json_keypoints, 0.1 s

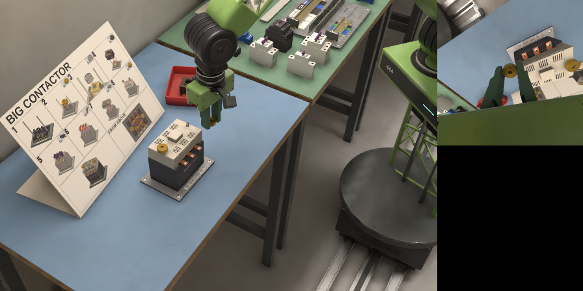R 853 137 152, 0 0 -100, 89 45 0, 24. Base. Camera 1154 1017 1024, -24 -66 -71, -94 34 1
{"arm": {"points": [853.3, 137.3, 271.8, 833.2, 127.5, 151.9, 872.9, 147.4, 151.8]}, "base": [0.0, 0.0, 0.000]}

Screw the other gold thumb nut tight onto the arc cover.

{"arm": {"points": [868.2, 123.9, 278.9, 857.1, 112.7, 158.9, 879.2, 135.4, 158.9]}, "base": [0.0, -0.1, 0.000]}
